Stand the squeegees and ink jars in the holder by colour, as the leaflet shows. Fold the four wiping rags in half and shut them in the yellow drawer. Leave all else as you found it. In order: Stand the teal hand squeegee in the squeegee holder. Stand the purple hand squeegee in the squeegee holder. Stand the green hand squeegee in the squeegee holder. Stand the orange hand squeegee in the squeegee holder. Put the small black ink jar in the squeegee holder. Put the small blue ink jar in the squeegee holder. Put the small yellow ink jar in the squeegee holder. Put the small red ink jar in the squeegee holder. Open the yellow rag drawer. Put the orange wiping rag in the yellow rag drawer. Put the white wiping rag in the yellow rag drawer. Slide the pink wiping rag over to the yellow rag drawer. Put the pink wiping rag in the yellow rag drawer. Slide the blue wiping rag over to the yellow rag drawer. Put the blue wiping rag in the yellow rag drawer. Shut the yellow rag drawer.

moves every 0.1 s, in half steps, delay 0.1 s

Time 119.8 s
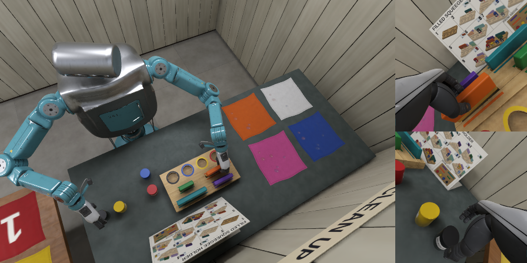C565 R405780266500600500563500422075t515502625i521592625m504592625e321734311 L550778325500600500453500589015t515469624i521440626m504440625e533746418

L500504502494502501500
L500502502494502501500
L500502500494502501500
L500504500494502501500
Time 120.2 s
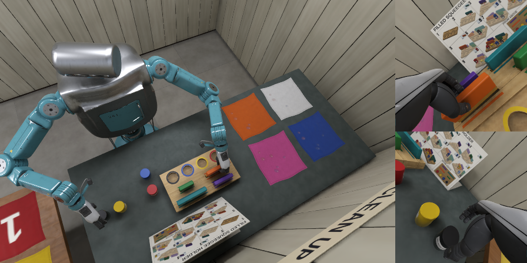C565 R405780266500600500563500422075t515502625i521592625m504592625e321734311 L550779326499600496454503589015t515469624i521440626m504440625e533747420

L500506500
L500506500
L500506500
L498508500
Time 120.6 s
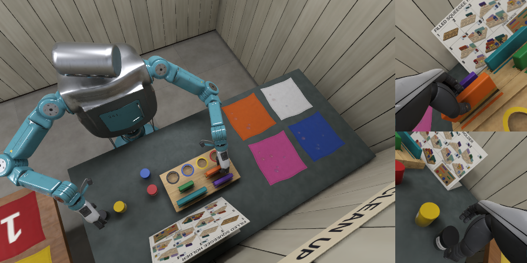C565 R405780266500600500563500422075t515502625i521592625m504592625e321734311 L550780325499600494455505589015t515469624i521440626m504440625e532747421

L498508500
L500508500
L500506500
L500506500
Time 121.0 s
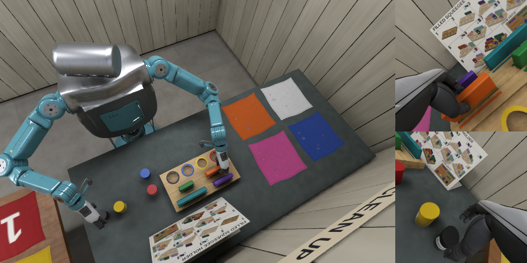C565 R405780266500600500563500422075t515502625i521592625m504592625e321734311 L550782325498600494455505589015t514469624i521440626m504440625e532748421

L500508500
L500508500
L500508500
L500508500
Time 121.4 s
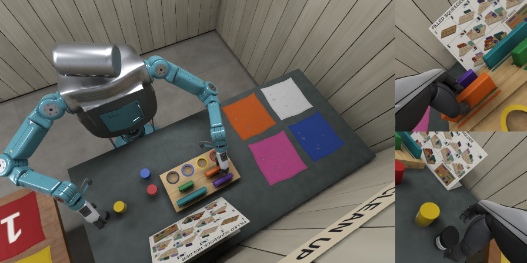C565 R405780266500600500563500422075t515502625i521592625m504592625e321734311 L550783325499600494455505589015t514469624i521440626m504440625e532748421

L500508500
L498506500
L498506500
L500506500
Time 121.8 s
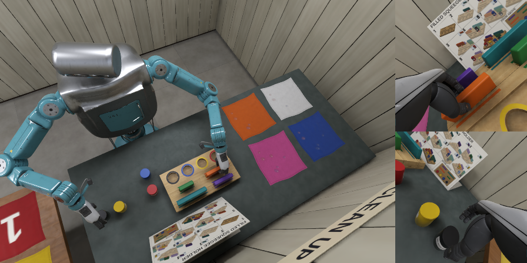C565 R405780266500600500563500422075t515502625i521592625m504592625e321734311 L550785325499600494455505589015t514469624i521440626m504440625e531749421

L500506500
L500506500
hold
hold
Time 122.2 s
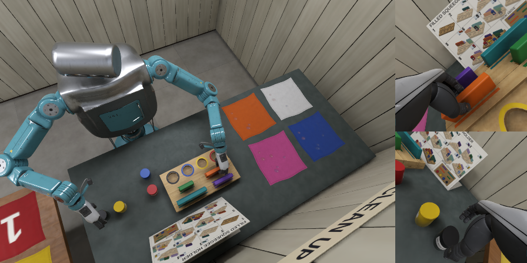C565 R405780266500600500563500422075t515502625i521592625m504592625e321734311 L550786325499600493455505589015t514469624i521440626m504440625e531750422

Lt502485496i500510497m500505498
Lt501495499i500503499m500502499
Lt500501500i500499500m500499500
Lt500501500m500499500
Lt500502500i500498500m500498500
Lt500502500i500498500m500498500
Lt500505500i500493500m500493500
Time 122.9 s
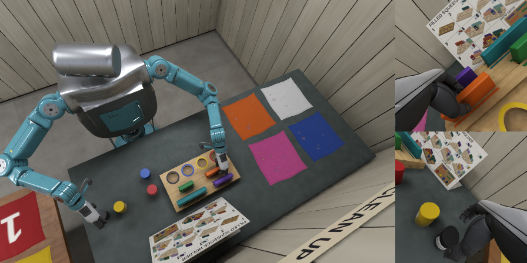C565 R405780266500600500563500422075t515502625i521592625m504592625e321734311 L550787325499600494455505589019t515472624i521437626m504438625e531750422

L500500500t500506500i500492500m500492500
Lt500504500
hold
L500500500t501500500
